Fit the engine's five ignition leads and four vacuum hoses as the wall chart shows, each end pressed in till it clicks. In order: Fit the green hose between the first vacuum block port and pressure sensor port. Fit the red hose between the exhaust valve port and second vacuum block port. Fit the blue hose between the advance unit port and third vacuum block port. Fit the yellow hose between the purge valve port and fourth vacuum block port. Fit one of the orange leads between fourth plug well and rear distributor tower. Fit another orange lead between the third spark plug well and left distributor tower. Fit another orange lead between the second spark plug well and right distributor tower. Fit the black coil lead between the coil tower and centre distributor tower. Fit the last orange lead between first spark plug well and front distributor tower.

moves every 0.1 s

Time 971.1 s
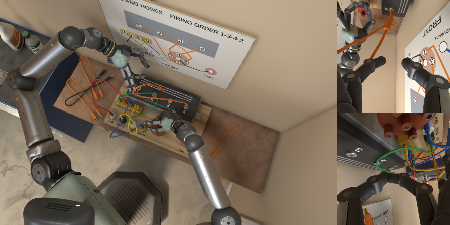C573 R490778331453570554423496437000t500484639i523581644m500495637r477583643e546723219 L473727364573564477533496594026t500522645i523399631m500479647r477395627e359709345

Rt500514493i500493503m500483487r500493503 Lr500490486
Rt500508496i500493503m500490493r500493503 Lr500490486
Rt500502499i500493503m500498499r500493503 Lr500490486
Rt500495501i500493503m500506503r500493503 Lr500490486
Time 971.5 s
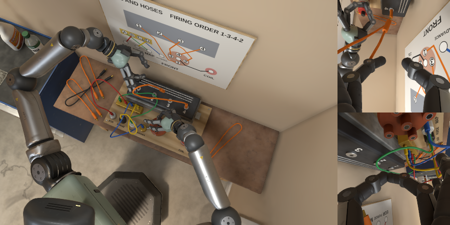C573 R490778331453570554423496437000t500483640i523572647m500496637r477574647e546723219 L473727364573564477533496594026t500522645i523399631m500479647r477395627e359709345

Rt500490503i500494502m500514507 Lr500490486
Rt500490503i500505498m500514507r500503498 Lr500490486
Rt500501501i500514494m500500501r500512494 Lr500490486
Rt500522491i500517492m500471480r500515493 Lr500490486
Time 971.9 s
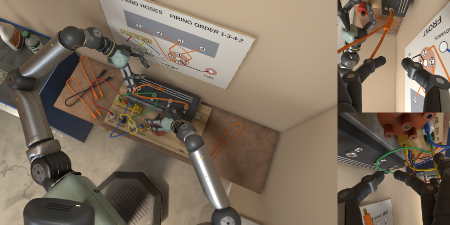C573 R490778331453570554423496437015t500475643i523573647m500507644r477574647e546723219 L473727364573564477533496594026t500522645i523399631m500479647r477395627e359709345

Rt500537478i500511495m500454456r500510495 Lr500490486
Rt500535477i500502499m500460459r500502499 Lr500490486
Rt500526484i500493503m500471473r500493503 Lr500490486
Rt500520489i500493503m500476481 Lr500490486
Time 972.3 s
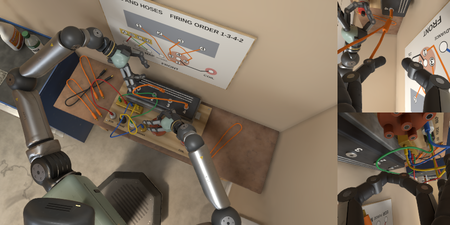C573 R490778331453570554423496437000t500484640i523582643m500495637r477581643e546723219 L473727364573564477533496594026t500522645i523399631m500479647r477395627e359709345

Rt500514493i500493503m500483488r500493503 Lr500490486
Rt500509496i500493503m500490493r500493503 Lr500490486
Rt500503499i500493503m500498499r500493503 Lr500490486
Rt500496501i500493503m500506504r500493503 Lr500490486
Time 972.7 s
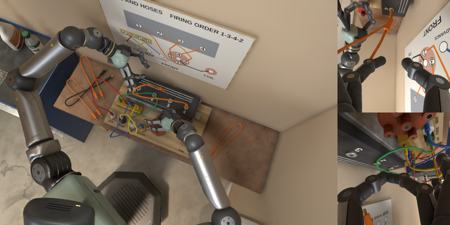C573 R490778331453570554423496437000t500483640i523573647m500495637r477573647e546723219 L473727364573564477533496594026t500522645i523399631m500479647r477395627e359709345

Rt500490503i500493502m500514508r500493502 Lr500490486
Rt500490503i500504498m500514507r500504498 Lr500490486
Rt500501500i500513494m500499500r500514494 Lr500490486
Rt500522490i500517493m500471479r500517493 Lr500490486
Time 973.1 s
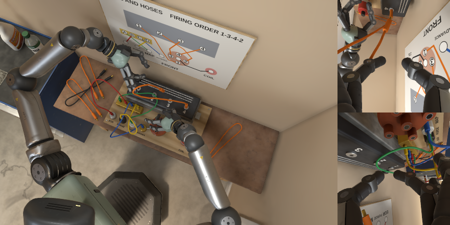C573 R490778331453570554423496437014t500475643i523573647m500507644r477573647e546723219 L473727364573564477533496594026t500522645i523399631m500479647r477395627e359709345

Rt500538478i500511495m500455456r500511495 Lr500490486
Rt500535478i500503499m500461460r500502499 Lr500490486
Rt500527484i500493503m500471473r500493503 Lr500490486
Rt500520489m500476481 Lr500490486
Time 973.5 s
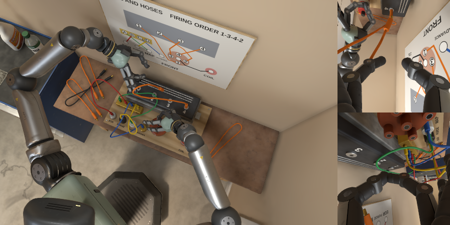C573 R490778331453570554423496437000t500484640i523582643m500495637r477582643e546723219 L473727364573564477533496594026t500522645i523399631m500479647r477395627e359709345

Rt500515492i500493503m500482487r500493503 Lr500490486
Rt500509496i500493503m500490493r500493503 Lr500490486
Rt500502499i500493503m500497499r500493503 Lr500490486
Rt500496501i500493503m500506503r500493503 Lr500490486
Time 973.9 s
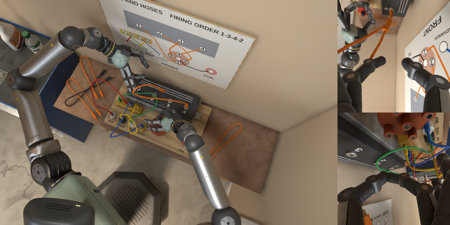C573 R490778331453570554423496437000t500483641i523573647m500495638r477573647e546723219 L473727364573564477533496594026t500522645i523399631m500479647r477395627e359709345

Rt500494502m500510505 Lr500490486
Rt500493502i500507497m500515506r500507497 Lr500490486
Rt500493503i500519491m500521507r500515494 Lr500490486
Rt500494503i500525487m500522505r500525487 Lr500490486
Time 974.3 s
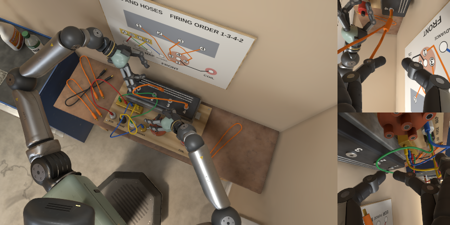C573 R490778331453570554423496437015t500477643i523576646m500509644r477576646e546723219 L473727364573564477533496594026t500522645i523399631m500479647r477395627e359709345

R500498496m500516503 Lr500490486
R504495488501498498500t500499501i500513491m500508501r500514491 Lr500490486
R509490479501495497500t500501500i500511491m500502500r500512491 Lr500490486
R514484473501493495500t500502500m500499500r500509493 Lr500490486
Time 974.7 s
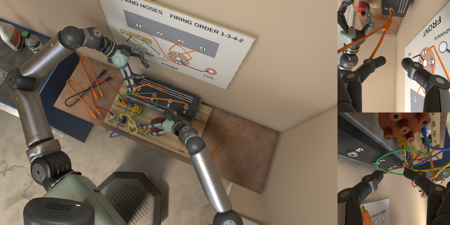C573 R492776327452570553425499434033t500473645i523597634m500524647r477597634e547721216 L473727364573564477533497594026t500522645i523399631m500479647r477395627e359709345

R516479473501492494500t500502500 Lr500490486
R517471480502491494500t500502500 Lr500490486
R518465489502490494500m500499500 Lr500490486
R520460496501490493500m500499500 Lr500490486
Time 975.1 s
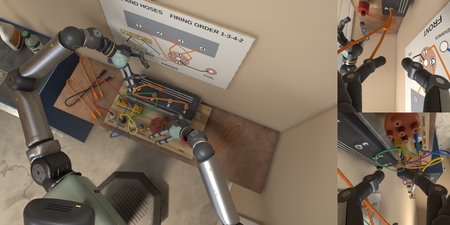C573 R500765319452573549434507425030t500475645i523602629m500523646r477602630e549712209 L473727364573564477533496594026t500522645i523399631m500479647r477395627e359709345

R520457501501490492500t500501500 Lr500490486
R516460503502490493500m500499500 Lr500490486
R511465506502490493500t500501500m500499500 Lr500490486
R504470515502490493500 Lr500490486
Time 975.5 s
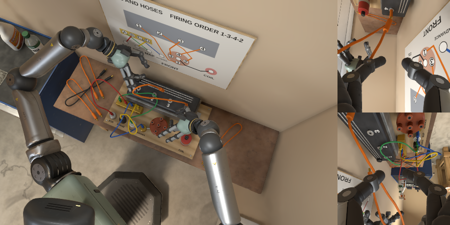C573 R507748320453577543448515416028t500476645i523602629m500522646r477602630e544699212 L473727364573564477533496594026t500522645i523399631m500479647r477395627e359710345

R498473526502490492500 Lr500490486
R492477538502490492500 Lr500490486
R488481545502491493500 Lr500490486
R485489543501493494500 Lr500490486
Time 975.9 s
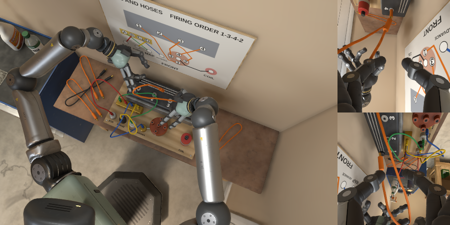C573 R505738336455581538463522410027t500477645i523602629m500521646r477602630e526689230 L473727364573564477533496594026t500522645i523399631m500479647r477395627e359709345

R486496535501495496500 Lr500490486
R487508522502497498500 Lr500490486
R488517512 Lr500490486
R490520506 Lr500490486
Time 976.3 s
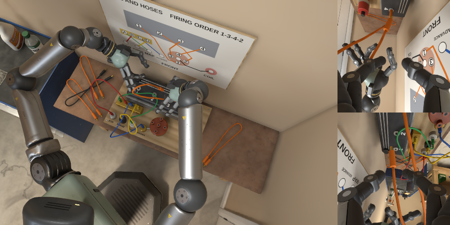C573 R499741348456582537469524408027t500477645i523602629m500521646r477602630e514690242 L473727364573564477533496594026t500522645i523399631m500479647r477395627e359709345

R490519506 Lr500490486
R490515506 Lr500490486
R491512504 Lr500491486
R495506500 Lr500490486
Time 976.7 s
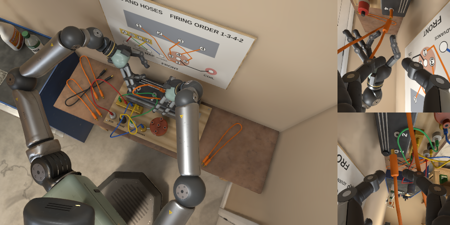C573 R495748351456582537469525408027t500477645i523602629m500521646r477602630e513694245 L473727364573564477533496594026t500522645i523399631m500479647r477395627e359709345

Lr500490486
Lr500490486
Lr500490486
Lr500490486
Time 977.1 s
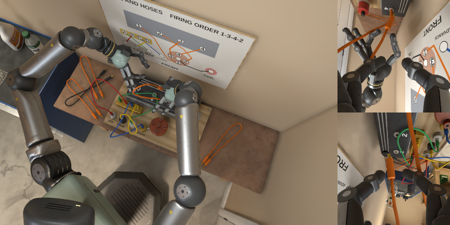C573 R495749351456582537469525408027t500477645i523602629m500521646r477602630e514695245 L473727364573564477533496594026t500522645i523399631m500479647r477395627e359709345

Lr500490486
R498500498 Lr500490486
Rm500499500 Lr500490486
R498499497 Lr500490486
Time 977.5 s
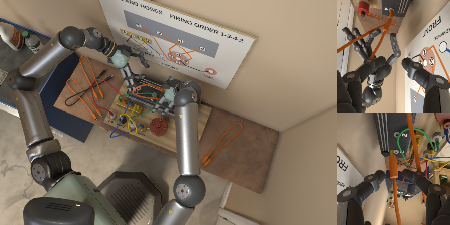C573 R495749351457582537469525408027t500477645i523602629m500521646r477602630e513695245 L473727364573564477533496594026t500522645i523399631m500479647r477395627e359709345

Lr500490486
Rm500500501 Lr500490486
Lr500490486
Lr500490486
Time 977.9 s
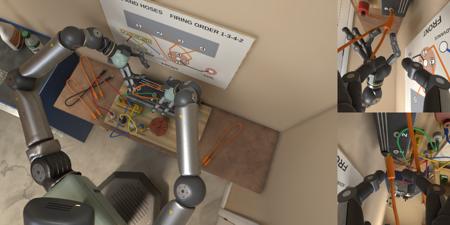C573 R495749351457582537469525408026t500477645i523602629m500521647r477602630e514695245 L473727364573564477533496594026t500522645i523399631m500479647r477395627e359709345

Lr500490486
R496501500501500499500 Lr500490486
R492503503502500499500 Lr500490486
R489505505503499499500m500500499 Lr500490486
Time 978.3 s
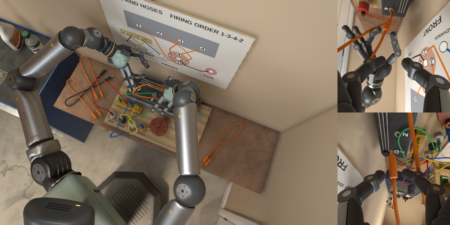C573 R493750352457582538469526409026t500477645i523602629m500521647r477602630e513695246 L473727364573564477533496594026t500522645i523399631m500479647r477395627e359709345

R489505505503499499500 Lr500490486
R492503503 Lr500490486
Lr500490486
Lr500490486
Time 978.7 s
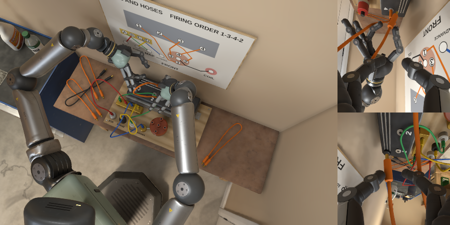C573 R491752354458582539470528409027t500477645i523602629m500521646r477602630e513697247 L474728364573564477533496594026t500522645i523399631m500479647r477395627e359710345

Lr500490486
Lr500490486
Lr500490485
Lr500490485
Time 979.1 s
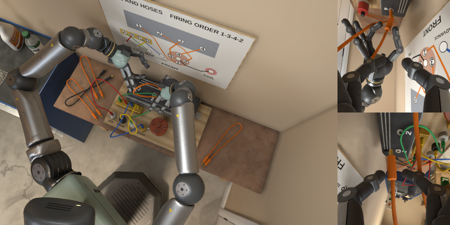C573 R491752354458582539470528409027t500477645i523602629m500521646r477602630e513697246 L473727364573564477533496594026t500522645i523399631m500479647r477396628e359710344

R497498498 Lr500490485
R495499501502500499500 Lr500490485
R494499504503500499500m500500501 Lr500490485
R493499506504500499500 Lr500489485
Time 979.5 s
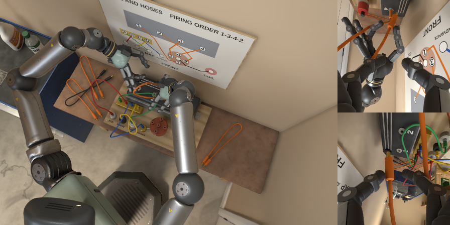C573 R490752356458581541471531409027t500477645i523602629m500521646r477602630e512697247 L473727364573564477533496594026t500522645i523399631m500479647r477395627e359710344

R494499505 Lr500490486
R497499502502501499500 Lr500490486
Lr500490486
R499499497501500500500r500500499 Lr500490486
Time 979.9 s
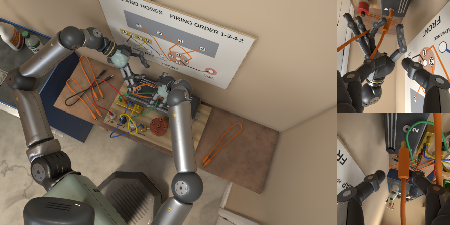C573 R488752358459580543471534410027t500477645i523602629m500521647r477602629e512697247 L473727364573564477533496594026t500522645i523399631m500479647r477395627e359709345

R499499497m500500499 Lr500490486
Rr500501499 Lr500490486
Rr500504496 Lr500490486
Lr500490486
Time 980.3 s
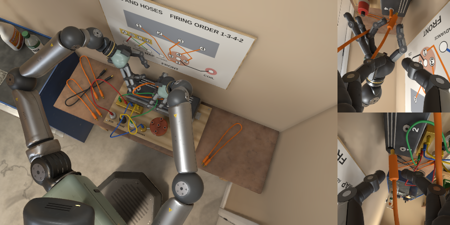C573 R488751358459580543471534410026t500477645i523602629m500520646r477601630e512697247 L473727364573564477533496594026t500522645i523399631m500479647r477395627e359709345

Lr500490486
R500499497r500503496 Lr500490486
R503499495499501500500m500501500r500503495 Lr500490486
R504499494r500504495 Lr500490486
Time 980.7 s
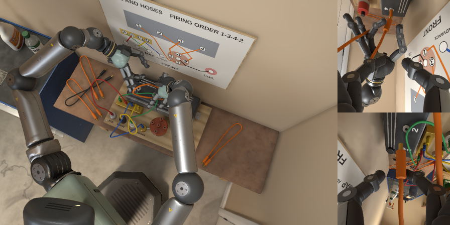C573 R489751357459580543471533410026t500477645i523602629m500520646r477602629e512697247 L473727364573564477533496594026t500522645i523399631m500479647r477395627e359709345

R502500495500500500500r500504495 Lr500490486
R500500497r500504494 Lr500490486
Rm500501501r500505493 Lr500490486
Rr500506492 Lr500490486
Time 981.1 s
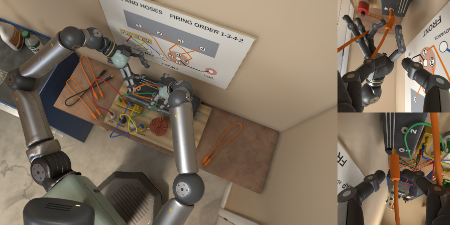C573 R489752357459581542471533410027t500477645i523602629m500521646r477603628e513697247 L473727364573564477533496594026t500522645i523399631m500479647r477395627e359709345

Rt500501500m500499500r500502498 Lr500490486
Rt500504501m500495500r500499501 Lr500490486
Rm500494500 Lr500490486
Rt500504500m500495500r500499501 Lr500490486
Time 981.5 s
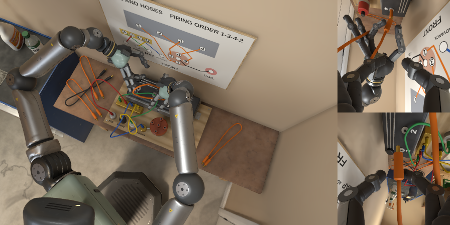C573 R489752357459581543471533410022t500479645i523602629m500518647r477602629e513697247 L473727364573564477533496594026t500522645i523399631m500479647r477395627e359709345

Rt500505500m500494500 Lr500490486
Rt500506500m500494500 Lr500490486
Rm500494500 Lr500490486
Rt500505500m500494500 Lr500490486
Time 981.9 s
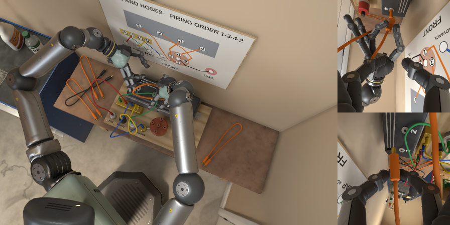C573 R489752357459581543471533410010t500484645i523602629m500512647r477602630e513697247 L473727364573564477533496594026t500522645i523399631m500479647r477395627e359709345

Rt500506500m500494500 Lr500490486
Rt500506500m500494500 Lr500490486
Rt500506500m500494500 Lr500490486
Rt500506500m500494500 Lr500490486
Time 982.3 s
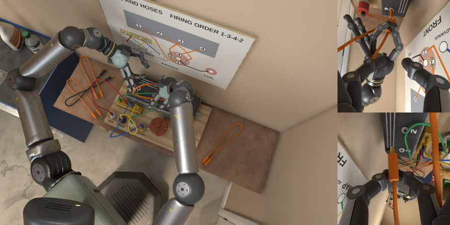C573 R489752357459581543471533410000t500490645i523602629m500506647r477602630e513697247 L473727364573564477533496594026t500522645i523399631m500479647r477395627e359709345

Rt500506499m500494499 Lr500490486
Rt500506500 Lr500490486
Rt500507499 Lr500490486
Rt500519490i500499501m500470482r500499501 Lr500490486
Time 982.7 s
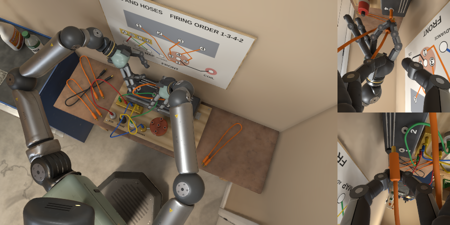C573 R489752357459581543471533410000t500492647i523602629m500506649r477602630e513697247 L473727364573564477533496594026t500522645i523399631m500479647r477395627e359709345

Rt500534476i500497503m500451458r500496503 Lr500490486
Rt500541464i500494505m500444437r500493506 Lr500490486
Rt500539466i500494505m500445438r500493506 Lr500490486
Rt500537468i500494505r500494505 Lr500490486
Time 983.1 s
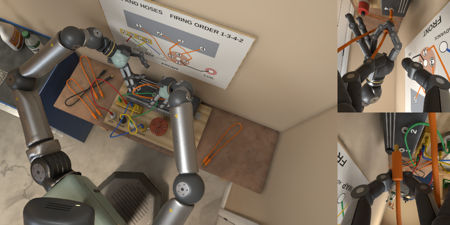C573 R489752357459581543471533410000t500498643i523598633m500505648r477597634e513697247 L473727364573564477533496594026t500522645i523399631m500479647r477395627e359709345

Rt500535470i500494505r500493505 Lr500490486
Ri500493505r500494504 Lr500490486
Rt500534471i500493504m500443437 Lr500490486
Ri500493504m500443437r500496503 Lr500490486
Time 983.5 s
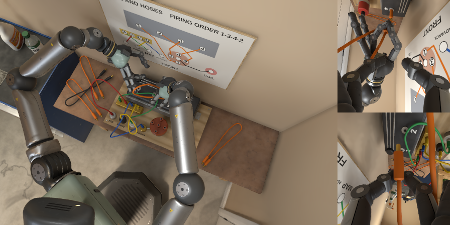C573 R489752357459581543471533410000t500499642i523590639m500506649r477590639e513697247 L473727364573564477533496594026t500522645i523399631m500479647r477395627e359709345

Rt500530476i500498502m500446445r500498501 Lr500490486
Rt500512491i500506497m500466474r500504497 Lr500490486
Rt500488501i500512491m500500495r500506495 Lr500490486
Rt500480502i500513490m500515498r500515488 Lr500490486
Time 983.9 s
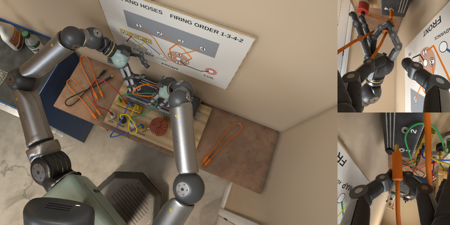C573 R489752357459581543471533410000t500495643i523594637m500506647r477589640e513697247 L473727364573564477533496594026t500522645i523399631m500479647r477395627e359709345

Rt500482502r500516487 Lr500490486
Ri500508493m500515501r500515487 Lr500490486
Ri500504497m500511501r500510490 Lr500490486
Lr500491486
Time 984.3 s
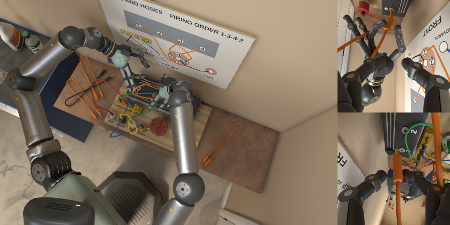C573 R490752357459581543471533410025t500478644i523602629m500521646r477605627e513697247 L473727364573564477533496594026t500522645i523399631m500479647r477394626e359709345

Rm500505500 Lr500491487
Rr500501498 Lr500491487
Lr500491487
Rm500502500r500501498 Lr500491486
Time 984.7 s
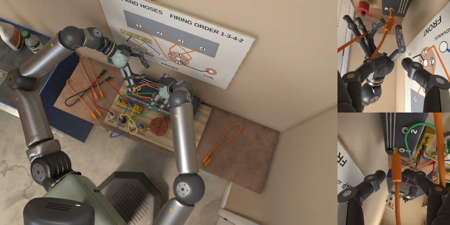C573 R490752357459580543471533410029t500477645i523603629m500523646r477604628e513697247 L473727364573564477533496594026t500522645i523399631m500479647r477394626e359709345

Rm500501500r500501497 Lr500491486
Rr500501497 Lr500491487
R503498493499501501500r500501496 Lr500491487
R507497489497501501500m500500501r500502496 Lr500491487
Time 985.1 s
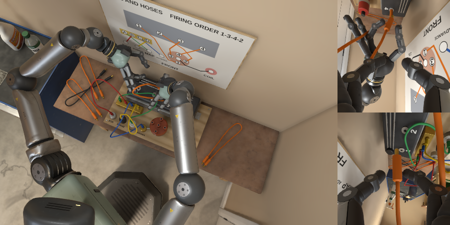C573 R490752356458580542471532410028t500477645i523603629m500523646r477603629e514697246 L473727364573564477533496594026t500522645i523399631m500479647r477395626e359709345

R506497490497501501500r500503494 Lr500491486
Rr500504493 Lr500490486
Rr500505492 Lr500490486
Rm500501500r500505492 Lr500490486
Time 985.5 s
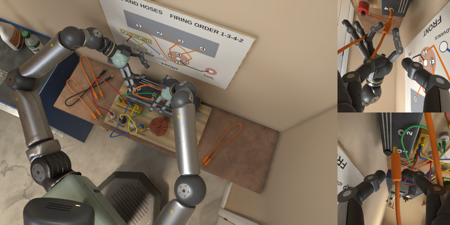C573 R492751354458581541470530409027t500477645i523603629m500522647r477604628e514696246 L473727364573564477533496594026t500522645i523399631m500479647r477395627e359709345

Rr500505492 Lr500490486
R501499496r500505492 Lr500491486
R504498493499500500500r500504493 Lr500491486
R507497490498501501500m500501500r500499501 Lr500490486
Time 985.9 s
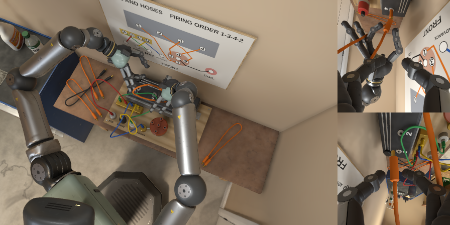C573 R492751353458581540470529409027t500477645i523603629m500522647r477606625e514696245 L473727364573564477533496594026t500522645i523399631m500479647r477395627e359709345

R505498492m500500499r500497503 Lr500490486
R501499495500500500500m500500499r500497503 Lr500490486
Rm500501500 Lr500490486
R500498498r500501499 Lr500490486
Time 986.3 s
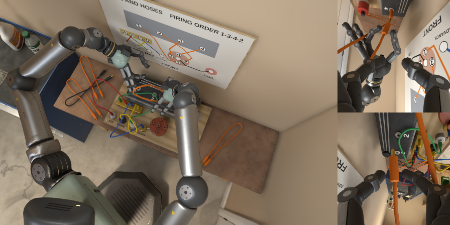C573 R494751352458582539469527409026t500477645i523603629m500520646r477602630e515696244 L473727364573564477533496594026t500522645i523399631m500479647r477395627e359709345

Rm500501501 Lr500490486
Lr500490486
R499499497 Lr500490486
Lr500490486
